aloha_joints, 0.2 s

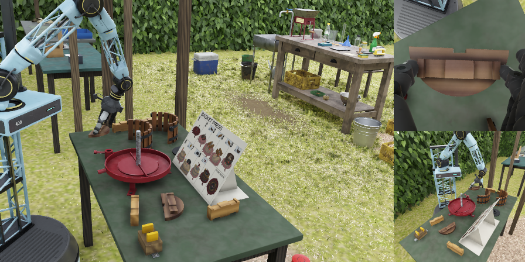R joints -37 42 21 119 -1 43 -48, 271 411 104, -39 -18 -90, -28 96 -7, 128, tips 0 -77 177, 30 96 176, 0 75 179, -30 107 171. Torso joints 533. Base. Camera 1347 -1261 909, -28 88 -38, 94 33 6
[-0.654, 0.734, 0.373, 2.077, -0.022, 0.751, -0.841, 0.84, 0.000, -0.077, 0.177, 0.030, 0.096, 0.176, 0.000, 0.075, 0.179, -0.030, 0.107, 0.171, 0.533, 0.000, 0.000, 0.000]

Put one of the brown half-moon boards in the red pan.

[-0.695, 0.628, 0.324, 2.120, 0.038, 0.749, -0.726, 0.74, 0.000, -0.049, 0.179, 0.030, 0.095, 0.177, 0.000, 0.029, 0.178, -0.030, 0.108, 0.171, 0.532, 0.000, 0.000, 0.000]
